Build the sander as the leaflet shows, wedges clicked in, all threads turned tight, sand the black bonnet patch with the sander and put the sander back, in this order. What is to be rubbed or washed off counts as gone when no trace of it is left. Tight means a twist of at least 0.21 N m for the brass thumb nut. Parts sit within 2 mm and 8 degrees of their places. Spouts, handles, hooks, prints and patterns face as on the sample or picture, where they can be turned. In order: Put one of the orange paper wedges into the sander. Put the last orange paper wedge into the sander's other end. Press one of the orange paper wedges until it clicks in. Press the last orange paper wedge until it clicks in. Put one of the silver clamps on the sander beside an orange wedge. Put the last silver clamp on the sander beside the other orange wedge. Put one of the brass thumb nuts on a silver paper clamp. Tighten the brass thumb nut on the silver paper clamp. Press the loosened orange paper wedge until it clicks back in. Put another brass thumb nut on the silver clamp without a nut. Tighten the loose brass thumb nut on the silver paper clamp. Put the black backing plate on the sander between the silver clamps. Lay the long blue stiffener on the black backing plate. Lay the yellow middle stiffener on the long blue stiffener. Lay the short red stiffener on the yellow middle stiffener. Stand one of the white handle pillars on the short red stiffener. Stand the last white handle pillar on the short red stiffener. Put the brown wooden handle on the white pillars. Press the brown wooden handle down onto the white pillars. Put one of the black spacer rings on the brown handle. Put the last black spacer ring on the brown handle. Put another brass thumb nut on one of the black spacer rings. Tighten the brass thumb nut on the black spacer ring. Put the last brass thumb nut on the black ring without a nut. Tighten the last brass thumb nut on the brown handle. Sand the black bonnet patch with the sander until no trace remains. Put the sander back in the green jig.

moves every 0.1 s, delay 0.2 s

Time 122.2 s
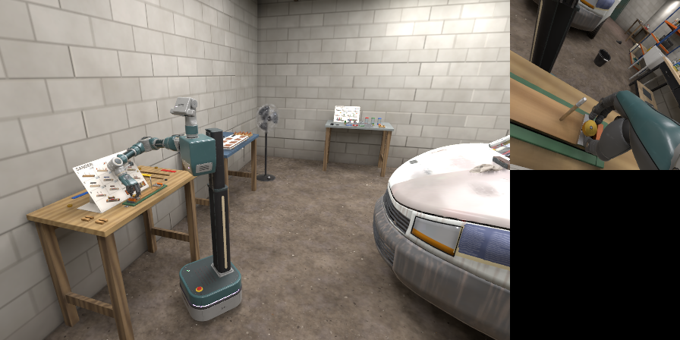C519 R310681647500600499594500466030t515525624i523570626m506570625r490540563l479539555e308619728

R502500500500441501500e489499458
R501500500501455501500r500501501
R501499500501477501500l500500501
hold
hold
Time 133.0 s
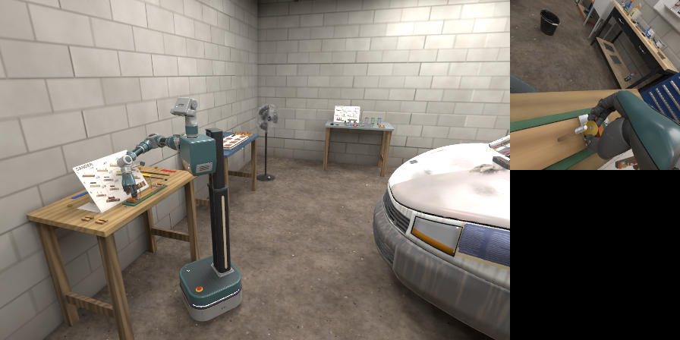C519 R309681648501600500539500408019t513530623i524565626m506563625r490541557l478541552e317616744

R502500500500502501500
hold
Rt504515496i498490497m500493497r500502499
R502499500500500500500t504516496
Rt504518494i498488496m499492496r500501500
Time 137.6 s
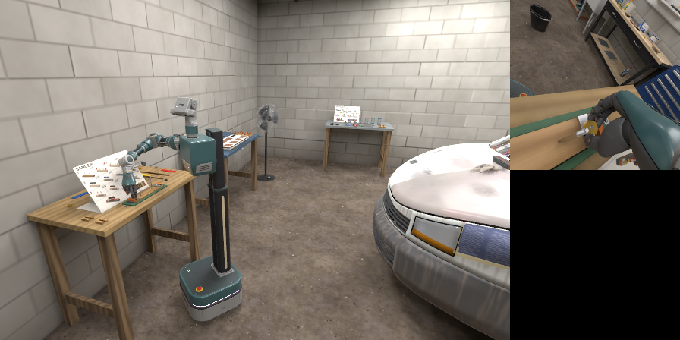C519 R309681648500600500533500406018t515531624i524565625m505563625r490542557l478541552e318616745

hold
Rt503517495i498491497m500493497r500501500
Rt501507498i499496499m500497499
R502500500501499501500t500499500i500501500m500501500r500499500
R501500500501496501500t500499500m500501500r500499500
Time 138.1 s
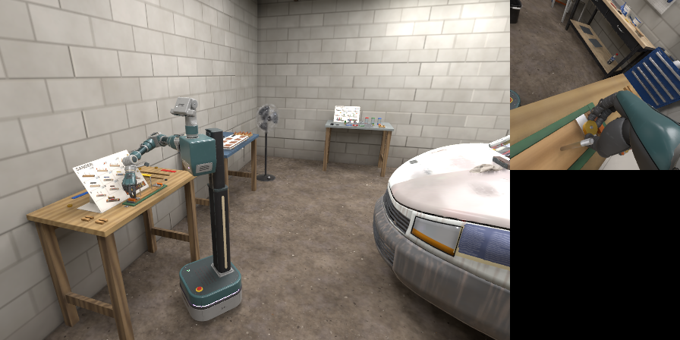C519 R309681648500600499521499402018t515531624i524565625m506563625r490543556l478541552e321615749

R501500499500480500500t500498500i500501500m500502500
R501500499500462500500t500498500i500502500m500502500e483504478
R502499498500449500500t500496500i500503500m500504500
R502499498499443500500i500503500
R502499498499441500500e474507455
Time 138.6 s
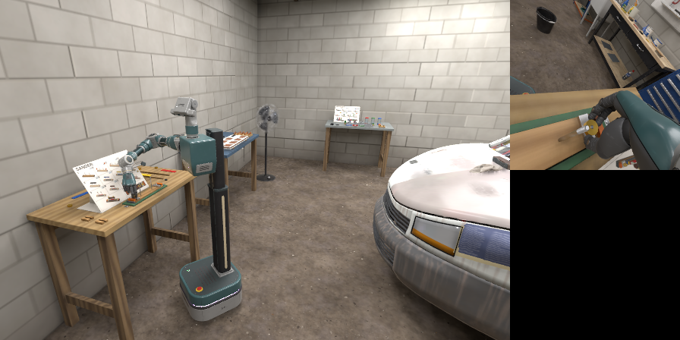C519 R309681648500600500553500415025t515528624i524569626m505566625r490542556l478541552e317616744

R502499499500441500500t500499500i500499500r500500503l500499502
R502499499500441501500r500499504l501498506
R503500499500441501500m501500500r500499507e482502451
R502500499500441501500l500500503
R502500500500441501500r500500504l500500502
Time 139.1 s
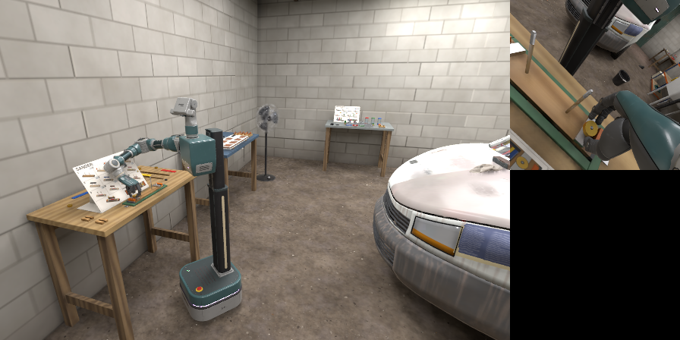C519 R310681647500600499600500499029t515525624i524570626m506569625r490541560l478539556e305619723

R502500500501457501500m500501500l500500502e493497470
R502500500501479501500r500500502
hold
hold
hold
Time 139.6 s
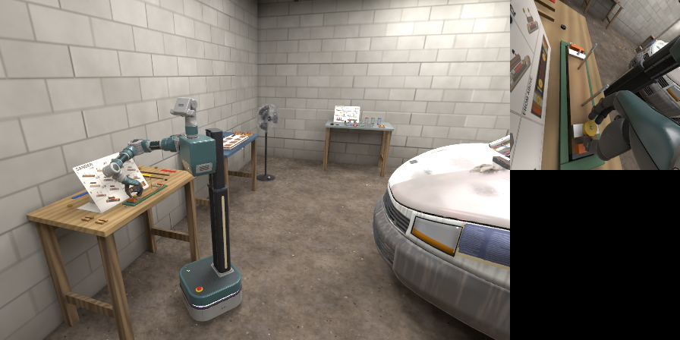C519 R310681647500600500578500563030t515525624i524570626m506570625r490541566l478539559e301618707

hold
hold
R501500499
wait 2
Rt500501500i500497500m500499500
Rt500505500i500494500m500495500
Ri500493500
R502499500500501500500t500505500i500498500m500495500
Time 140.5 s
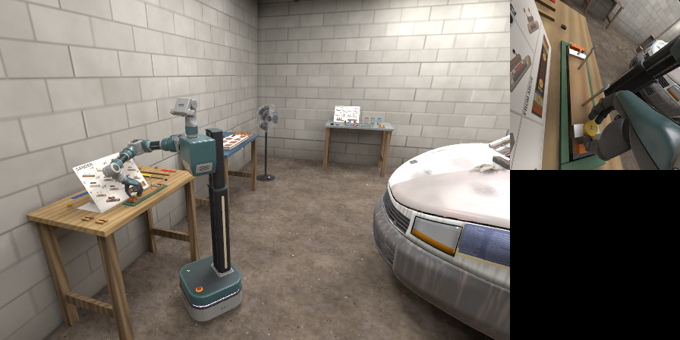C519 R310681647500600500578500563029t515525624i524569626m506569625r490541566l478539559e301618706

Rt500499500m500495500
R501499499500504500500t501508498i499493498m500497499r500500499
R501500499500522500500t502516495i498489497m500495497r500500497l501500497
R500500499500543500500t502517495m500494497
R500499500500555500500i498490497r500500497
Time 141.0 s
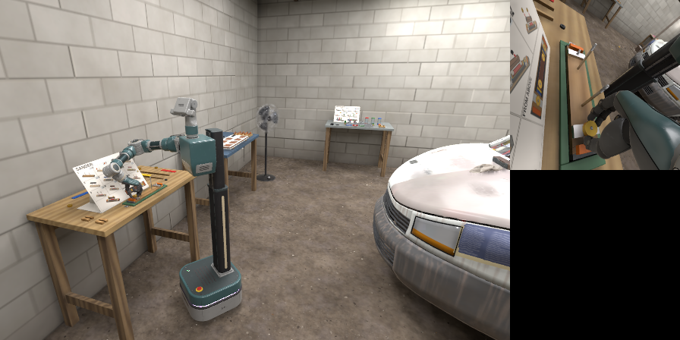C519 R310681647500600500579500561022t515528625i524565626m506564626r490541566l478539559e301618707

R500499501500557500500r500500497l501501498e513497543
R501499500500557500500t503517495i498489497m499492497l501501498
R501499500500557500500t504520494i498488497m499491497r500500497l500501498
R501499501500557500500t504522493i498487496m500491496l500500498
R501499501500557500500r500501497l500500498
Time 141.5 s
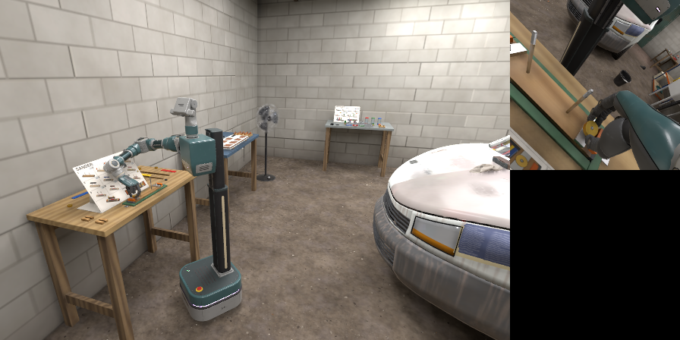C519 R310681647500600500598500480020t513529624i524564626m506564625r490540561l479540555e306618724

R501500501500556500500t505521493l500501498
R502500501500552500500r500501498l500501498e524488535
R502499501500536500500
R502499500499516500500
Rt506520494i497488496m499492497r500501499l500501499
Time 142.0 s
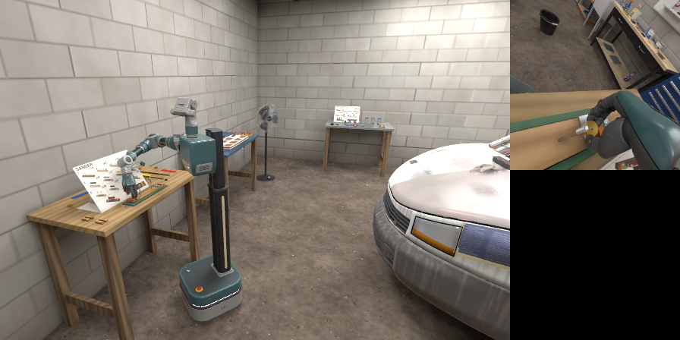C519 R309681648500600500540500408018t513530624i525563626m507564625r490541557l478541552e318615745

R501499499500500501500t506515496i497491497m499494498
Rr499501499
R502499499m500495498
Ri498490497
Rt502510498i499494499m500497499
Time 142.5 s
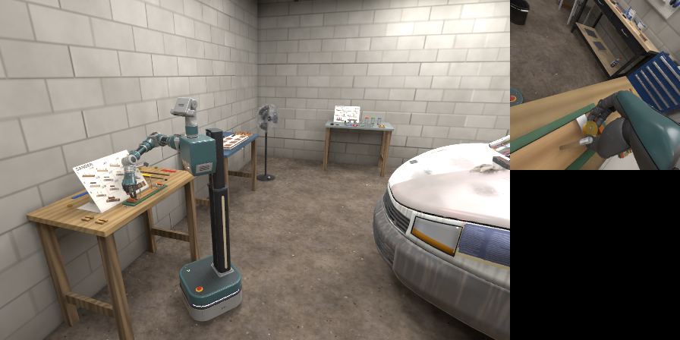C519 R309681648500600499526499403019t515529624i524564626m506563625r490542556l478542551e320614747

Rt500502500i500499500m500499500
Rt500499500i500501500m500501500
R501500500500499500500t500499500i500502500m500502500
R501500500500492500500t501499500i500502500m500502500
R501500499500474500500t501498500i500502500m500503500
R502500499500456500500t500496500i500503500m500504500
R501500498500446500500t500497500i500503500r500500501
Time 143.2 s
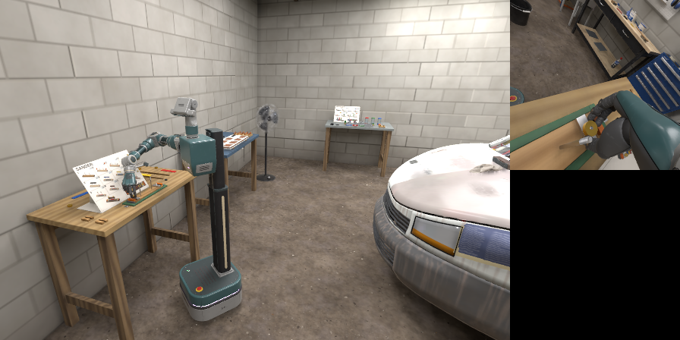C519 R309681648500600499529499404024t515527625i525567626m506565625r490543556l478542551e319614747

R502499498500444500500m500501500r500500502l501498503
R502499498500443500500i499501499r501498506l501498506e476506455
R502499499500442501500t500501500i499500499r500499504l500499504
R502500500500442501500m501500500l500500502e481500453
R503500500500442501500r500500502l500500502
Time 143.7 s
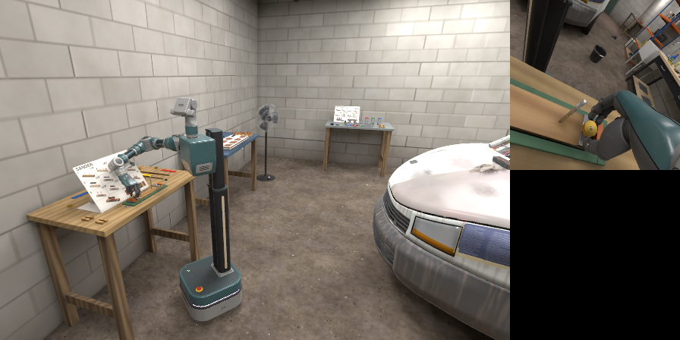C519 R310681647500600499592500460031t515524625i524570626m506569625r490542559l478540554e308618730

R502500500500442501500m500501500
R502500500500447501500r500500502
R501500500501467501500r500500502l500500502e495497477
R501500500501487501500r500500502
Rr500500502
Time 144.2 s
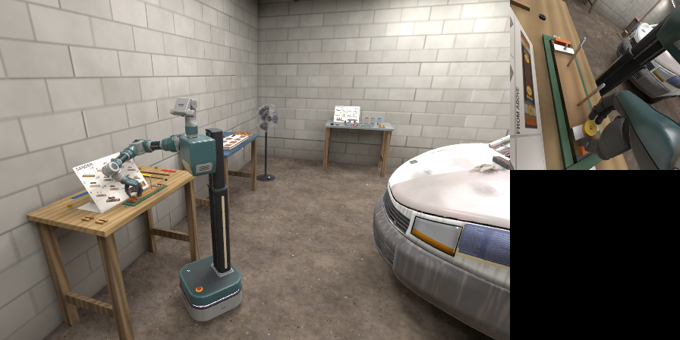C519 R310681647500600499585500553030t515525625i524570625m506569625r490541563l478540557e301619709

Rl501499501
R501500500r500499501
Rt500499499
Rt500504499i500497500m500497500
Rt500505500i500495500m500495500
Rt500504500i500495500
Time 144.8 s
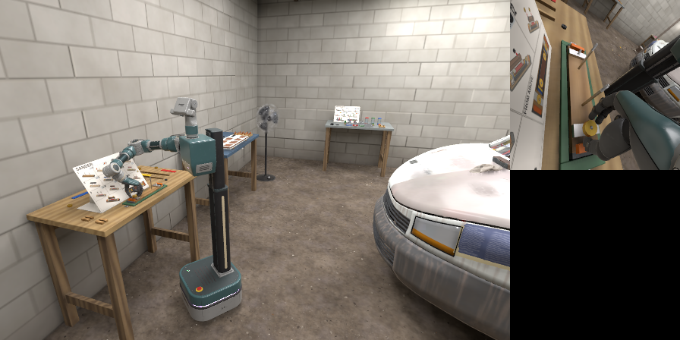C519 R310681647500600499578501563030t515525624i524570625m506569625r490540566l479539559e301618706

R502500501501501500500t500503500i500495500m500495500
Rt500499500i500500499m500495500
R501500500i500501500m500495500
R501499500500506500500t501505499i499497499m500499499
R500499499500525500500t502513497i499492499m500496498r500500498l500500498
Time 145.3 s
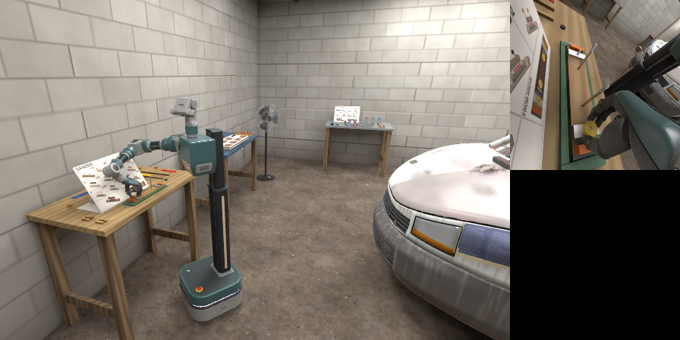C519 R310681647500600500578500562022t515527624i524566625m506562626r490540566l479539559e301618706

R500500500500544500500t501513497r500500497l501500497
R500500500500555500500t502514496i499492498m500494497r500500497e510501538
R500499501500557500500t502515496i499491498m500493497r500500497l501501497
R500499501500558500500t504517495i498490497m500492497r500500497
R501500501500558500500t504519494i498489497m500491496r500500497l500500498e521496548
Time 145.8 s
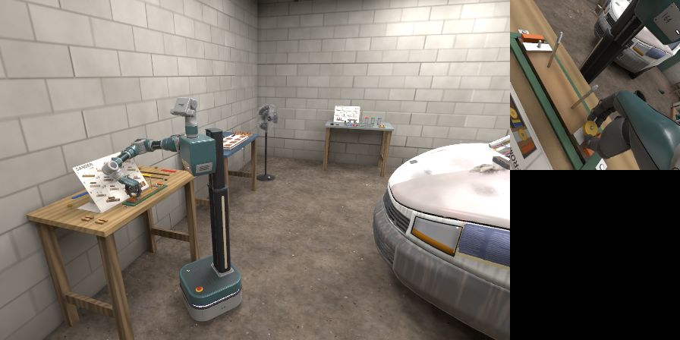C519 R310681647500600500600500507019t514530624i524564626m506562625r490540563l479539557e303619716

R501500501500558500500t504520493r500500497l500500498
R502500501501557500500m499491496l500500498
R502500501501555500500i498489496r500501498l500501498
R502500501500551501500
R503499501499534501500
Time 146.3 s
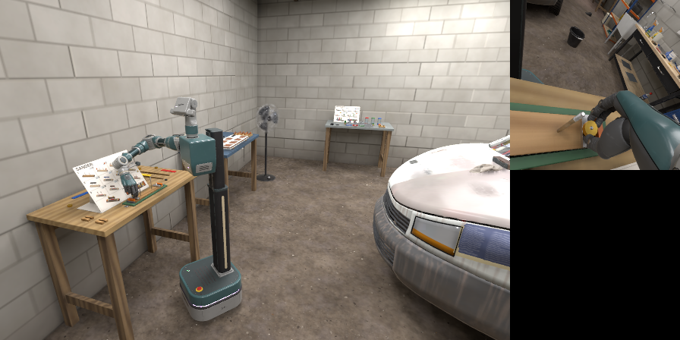C519 R309681648500600501561500421018t514530624i524564626m506562625r490540558l479540553e313617738

R503499500499515500500t505520494r499501499l500501499
hold
hold
Rm500492497r500501499
hold
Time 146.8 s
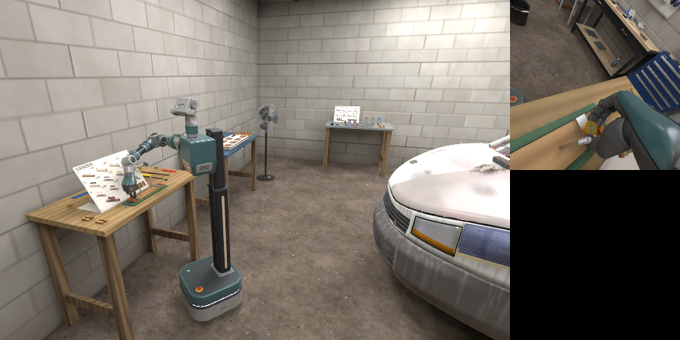C519 R309681648501600500526500403018t515530624i524564625m506561625r490541557l478542551e320615747

hold
hold
R502499501
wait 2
Rt502516495i499490497m500493497
Rt501506499i500496499m500497499
Rt500499500i500501500m500501500
R502500500501496500500t500499500m500501500
R502500500500479501500t500498500i499502500m500501500
R501500499500461501500t500498500i500502500m500502500e482502477
R501500498500449500500t500496500i500503500m500504500
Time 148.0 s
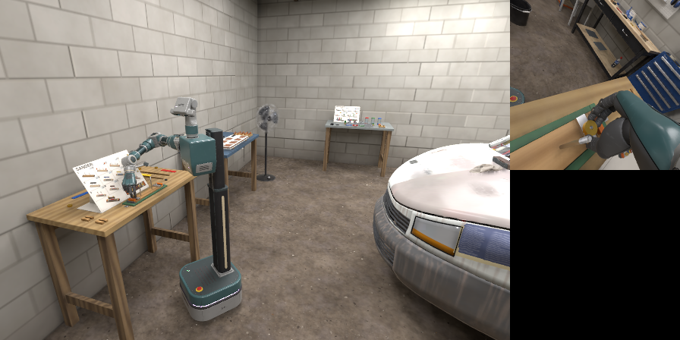C519 R309681648500600500528500404022t515529624i524567626m506564625r490542556l478542551e320615747

R501499498500444500500i500503500
R503499499499443500500
R502499499499443500500i500499500m500502500r500500503l500499501e477505452
R502500499500442500500r500499504l501497503
R502500499500442500500r500497505l501498505
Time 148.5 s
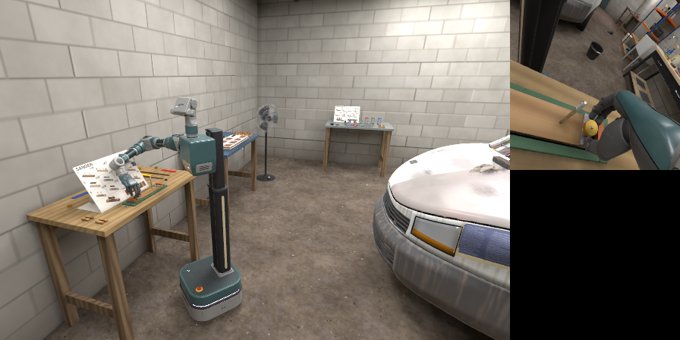C519 R310681648500600500589500455030t515525624i524571626m506568626r490542556l478542551e309618731

R502500499500442501500r500499505l500499503e487501457
R502500500500444501500r500500504l500500502
R502500500501460501500r500501503l500500502
Rr500500502
R500500500500496501500r500500502l501500502
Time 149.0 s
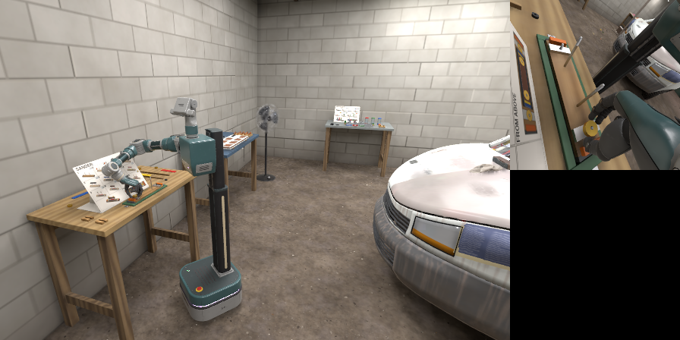C519 R310681647501600499587500550030t515524624i524569626m506570626r490540563l478539556e301619710

hold
Rl500500502
Rt500504500i500494500m501495500l500500501
R502500499500501500500
Rt500505500i500493500m500494500
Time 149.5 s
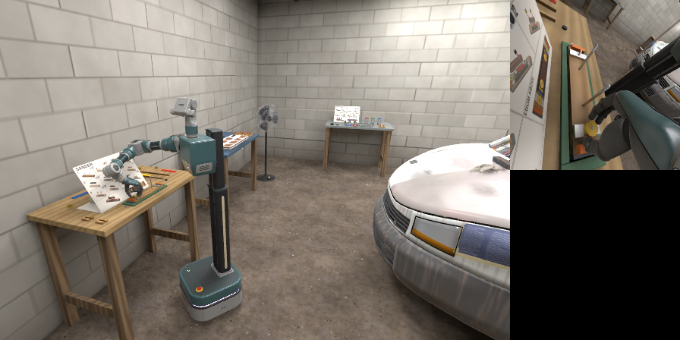C519 R310681647500600500578500563029t515525624i524569626m506569626r490541566l479539559e301619707

R501500500500502500500t500504500i500499499m500499499
Rt501505499i499495499m500497499
R501500499t502513496i498491497m500493497r500500497l500500498
R501500499500509501500t502516495i498489497m499491497l501500497
R501499499500529501500t502513496i499490497m499492497r500500497e503497517
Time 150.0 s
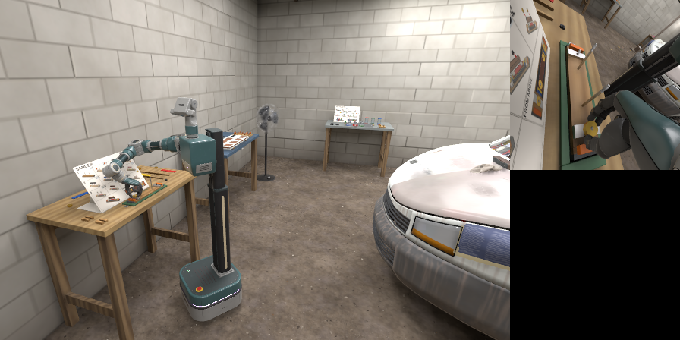C519 R310681647500600500579500562021t515529624i524565626m507565626r490541566l479539559e301619707

R500499499500547500500t501513496r500500497l501501497
R500499500500556500500r500500497
R501499501500557500500t502514496r500500497l500500498
R501499501500557500500t503516495i497490497m500493497r500500497l500500498e518495547
R501499500500557500500t504518494i497489496m500492496l500501498
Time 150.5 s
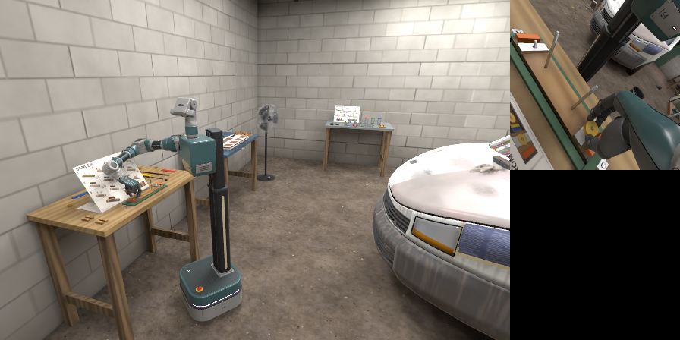C519 R310681647500600500600500503019t514529624i525564626m506564625r490540561l479540555e303619717

R501499501500557500500t505519494m500491497r500501497l500501498
R501499501500557500500
R501499501500555501500m500492497l500501499
R502499501500548501500r499501499l500501499
R502499500499530500500
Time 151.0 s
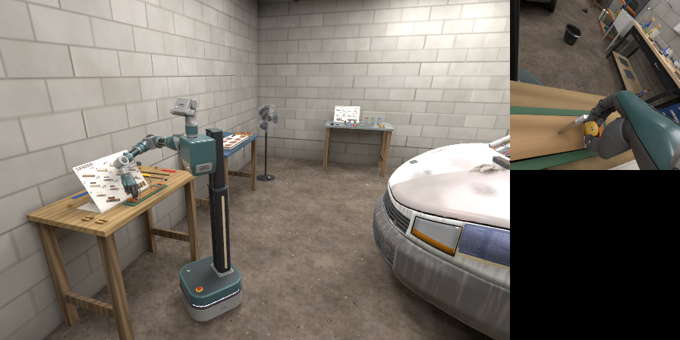C519 R309681648500600501558500418019t514529624i524563625m506563625r490541557l479541552e314617739

R502499500499512500500
Rt503516495i498490497m500493497r500501499
Rt503513496i498491498m500495498
Ri498492498
Rt501506499i499496499m500498499
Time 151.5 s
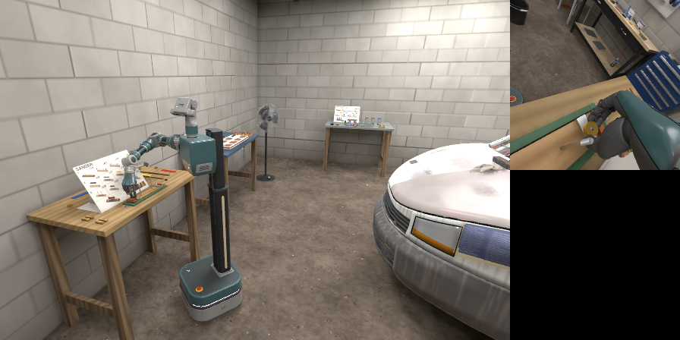C519 R309681648500600499525499403019t514529624i524564626m506563625r490543556l478542551e320615748

Rt500501500i500500499m500499500
Rt500499500i500501500m500501500
R501500500501499500500t500499500i500501500m500501500
R501500499501487500500t500498500i500502500m500502500
R501500499500468500500t500497500i500503500m500503500e486502483
R502500498499452500500
R502499498499445500500m500503500
R502499498500443500500t501500500e474507456
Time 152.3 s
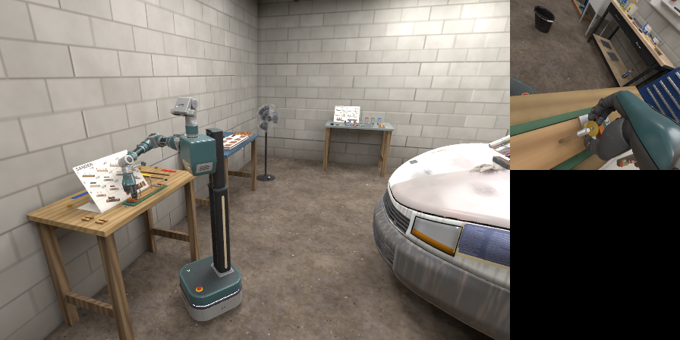C519 R309681648500600500551500414027t514525624i524568626m506567625r490543556l478542551e317616745

R502499498500442501500i500501500r500499502l500499501
R502499499500442501500t501500500r500497503l500499504
R502500499500442500500m501500500r500498506l500499503e482502453
R502500499500443500500r500499504l501499505
R502500500500442501500
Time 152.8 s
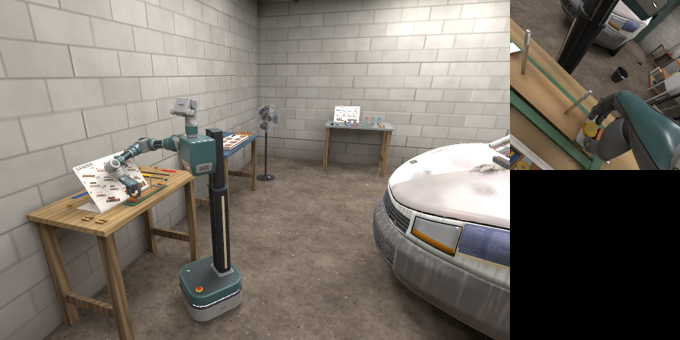C519 R310681647500600499600500494029t515525624i524569626m506569625r490540558l478541553e306619724

R502499500500452501500r500500502l500500503e493499469
R502499500501473501500r500500502l500500502
R501500499t499499500r500500502
Rr500500502
R501500500500500500500r500500502l501500501
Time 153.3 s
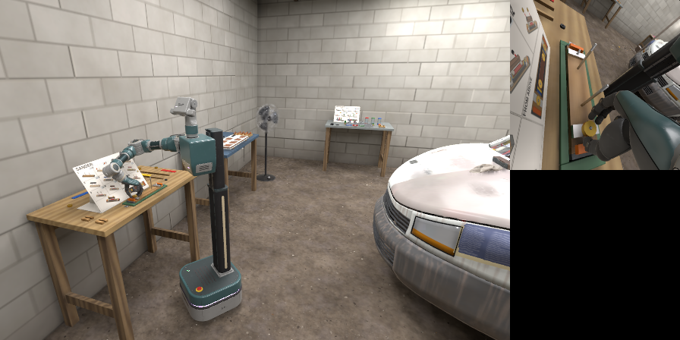C519 R310681647500600500578500562029t515525624i524569626m507569625r490540563l478540558e301618707

Rr500500502
Rl500499501
Rt500501500i499496499m500498500
Rt500504500i499493499m500495500
R501500499i500494500
R501500499500501501500t500504500i500499500m500495500
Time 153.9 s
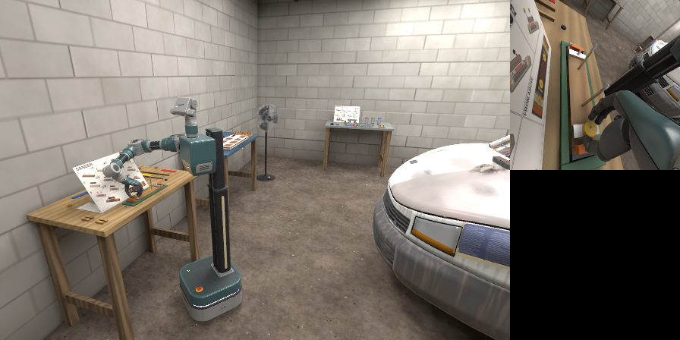C519 R310681647500600500578500563027t515525624i524567625m507568625r490540566l478539560e301618706

Rt500499500i500502500m500495500
R501500500t500498500m500495500
R501500500500503500500t501510498i499493499m499496498r500500499l501500499
R500500500500520500500t502521494i499487497m499491495r500500497l501500497
R500500499500541500500t503526491i498486496m499489494e506502527
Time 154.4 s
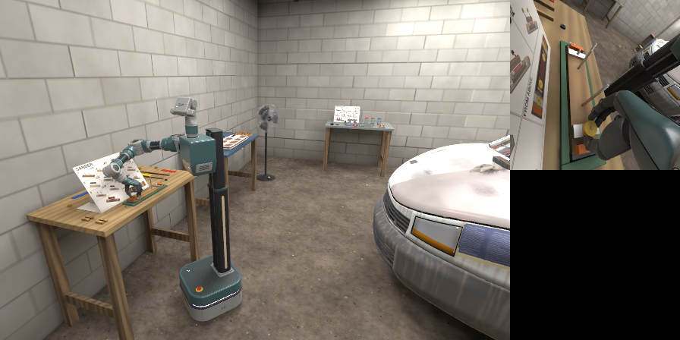C519 R310681647499600500579500562023t515526624i524566625m507562626r490540566l478539560e301618707

R500499500500554500500t502521493i498488496m500491496r500500497l501500497
R500499501500558500500t503523492i498487495m500489495r500500497l501501497e513498544
R500499501500558500500t504526490i498485495m500488495r500500497
R500499501500558500500t505529488i497484495m499487494r500500497l500500498
R501499501500558500500r500501497l500500498
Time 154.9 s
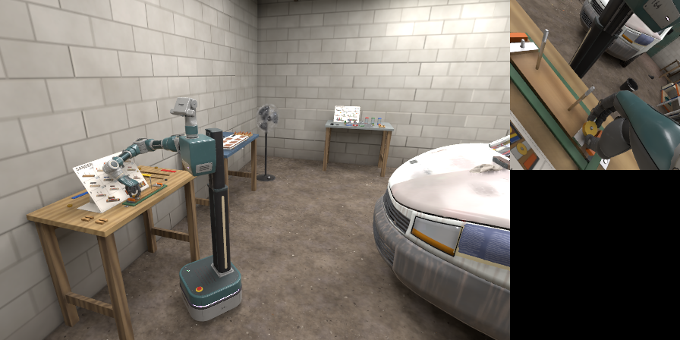C519 R309681647499600500600501491018t513530624i524563625m506561625r490540561l479539555e304619719

R501499501500558500500i497484494l500500498e526491547
R502500501500556500500r500501498l500501498
R502500501499553500500
R503499501499538500500
R503499500499519500500t506528489i498483494r499501499l500501499
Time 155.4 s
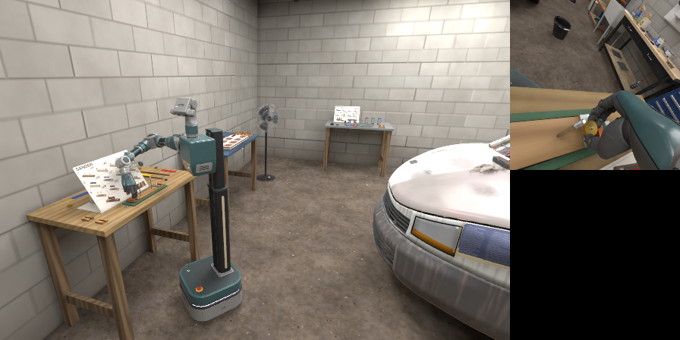C519 R309681648500600501549501413017t513530624i523564625m506561625r490541558l479540552e315616741

hold
hold
Rt504525491i497485495m500488495r500501499
R502499500501499501500t502512497i499493498m500495498r500501500
Rt500499500i501500500m499500500r500499500
R501500500500496500500i500501500m500501500r500499500
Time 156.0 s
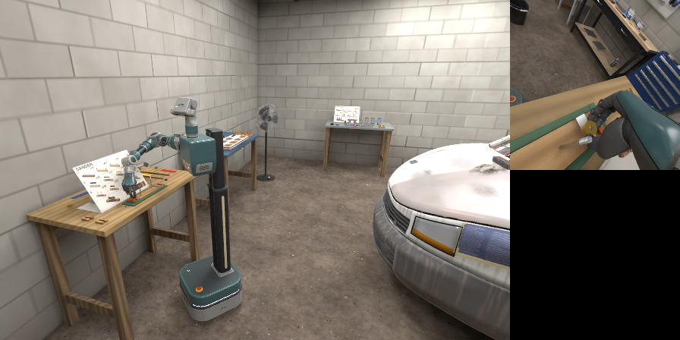C519 R309681648500600499525499403017t514530624i524564625m506561625r490542556l478541551e320615748

R501500500500482500500t500499500i500502500m500502500
R501500499500465500500t500499500i499502500m500502500
R501500498500455500500t500496500i500503500m500503500e479506471
R502499498500453500500i500503499m500506500r500500503l501498502
R502499499500454500500m501507500r500499504l500498505
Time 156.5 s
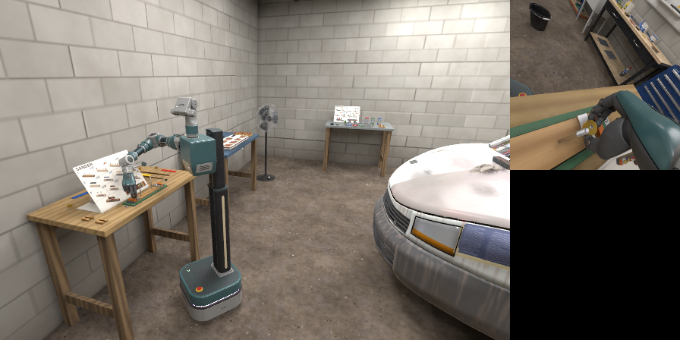C519 R309681648499600500547500412023t514528624i524568626m506564625r490541556l478541551e317616744

R502499499499457500500t501499500m501506500r500499507l500499504e482504467
R502499499500471500500i500499500m500501500
R501499499r500500504l501500502
Rm500498500
Rr500500502l500500502
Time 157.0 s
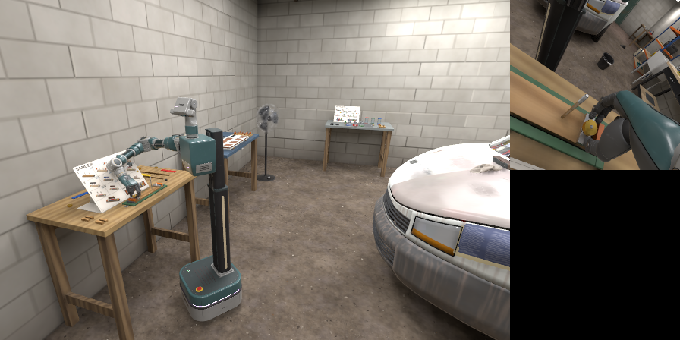C519 R309681647500600499594500465031t515525624i524570625m506571625r490540563l478540555e308618728

Rl500500502
hold
Rl500500502
R501500499
hold
Rl501500500
hold
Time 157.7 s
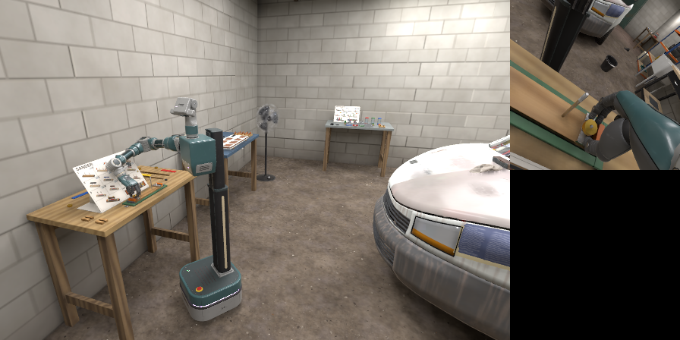C519 R309681647500600500594500466030t515524624i524569625m506569625r490540566l478539560e307618728

hold
R502499500t500504500i500496500m500496500
R503499501499500500500
R503499501i500496500m500496500
Rt500503500i500502500m500496500
Rm500496500
R501499500500504500500t500498500m500498500
R501499500500518500500t501507498i499494499m500497498r500501499l500500499
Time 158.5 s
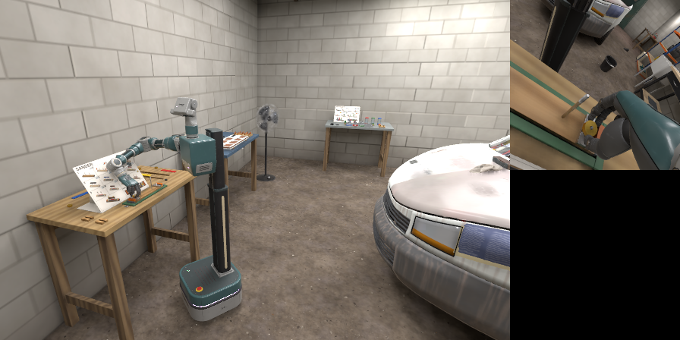C519 R310681647500600499594500466022t515528624i524567625m506564625r490540566l479539559e308618728

R501499501501534500500t501514496i499490498m500494497r500500497l500500497
R502500501501543500500t501515496i499491498m500494497
R502500501500546500500t503517495i499492498m499492497r500500497l501500497
R502499501500546500500t505520494i498491498m499490496r500500497e522490533
R502499501500543500500t506523492i498490497m499489495r500500497l501501498
